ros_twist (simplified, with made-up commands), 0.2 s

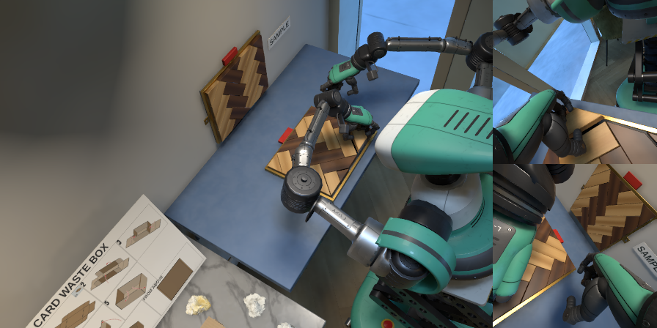R 523 -277 895, 0 0 -100, 86 50 0, 30, tips 16 16 107, 16 79 107, 6 43 74, -10 41 66, -22 39 60. L 399 -184 845, -1 1 -100, 71 71 0, 23, tips 16 -21 107, 17 -72 108, 6 -45 63, -10 -42 56, -22 -42 51. Base. Camera 62 665 1990, 43 -41 -81, -81 -57 -14

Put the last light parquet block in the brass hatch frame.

right_twist: {linear: {x: 0.000, y: 0.000, z: 0.000}, angular: {x: 0.00, y: 0.00, z: 0.00}}
right_gripper: {position: 0.031}
right_thumb: {thumb_x: 0.000, thumb_y: 0.000, thumb_z: 0.000}
right_index: {index_x: 0.000, index_y: 0.000, index_z: 0.000}
right_middle: {middle_x: 0.000, middle_y: 0.000, middle_z: 0.000}
right_ring: {ring_x: 0.000, ring_y: 0.000, ring_z: 0.000}
right_little: {little_x: 0.000, little_y: 0.000, little_z: 0.000}
left_twist: {linear: {x: -0.003, y: -0.007, z: -0.005}, angular: {x: 0.00, y: 0.00, z: 0.00}}
left_gripper: {position: 0.007}
left_thumb: {thumb_x: 0.000, thumb_y: 0.000, thumb_z: 0.000}
left_index: {index_x: 0.000, index_y: 0.000, index_z: 0.000}
left_middle: {middle_x: 0.000, middle_y: 0.000, middle_z: 0.000}
left_ring: {ring_x: 0.000, ring_y: 0.000, ring_z: 0.000}
left_little: {little_x: 0.000, little_y: 0.000, little_z: 0.000}
cmd_vel: {linear: {x: 0.000, y: 0.000}, angular: {z: 0.00}}
